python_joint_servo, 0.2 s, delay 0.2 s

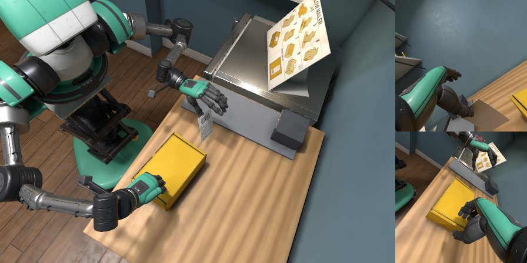R joints 92 37 -53 68 103 -97 -56, 591 -175 991, 0 0 -100, 0 100 0, 39, tips 15 20 125, 21 74 125, 4 74 125, -13 75 122, -28 77 109. L joints 68 57 -55 131 -1 -71 72, 594 158 1039, 77 1 -64, -64 -1 -77, 91, tips 15 4 124, 21 -102 125, 4 -102 126, -12 -102 122, -28 -102 104. Torso joints 175. Base. Camera 792 -258 1724, -24 42 -87, 80 59 6
right.servo_j([1.610, 0.639, -0.926, 1.186, 1.792, -1.685, -0.985])
right.gripper.move(0.039)
right.move_thumb(0.015, 0.020, 0.125)
right.move_index(0.021, 0.074, 0.125)
right.move_middle(0.004, 0.074, 0.125)
right.move_ring(-0.013, 0.075, 0.122)
right.move_little(-0.028, 0.077, 0.109)
left.servo_j([1.195, 0.990, -0.962, 2.295, -0.023, -1.232, 1.263])
left.gripper.move(0.091)
left.move_thumb(0.015, 0.004, 0.124)
left.move_index(0.021, -0.102, 0.125)
left.move_middle(0.004, -0.102, 0.126)
left.move_ring(-0.012, -0.102, 0.122)
left.move_little(-0.028, -0.102, 0.104)
torso.move(0.175)
base.move(0.000, 0.000, 0.000)

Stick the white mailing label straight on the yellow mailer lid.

right.move_thumb(0.015, 0.020, 0.124)
left.servo_j([1.215, 0.951, -0.963, 2.291, -0.016, -1.265, 1.242])
left.gripper.move(0.088)
left.move_thumb(0.015, 0.006, 0.125)
left.move_index(0.021, -0.097, 0.126)
left.move_middle(0.004, -0.097, 0.126)
left.move_ring(-0.012, -0.096, 0.122)
left.move_little(-0.028, -0.097, 0.106)
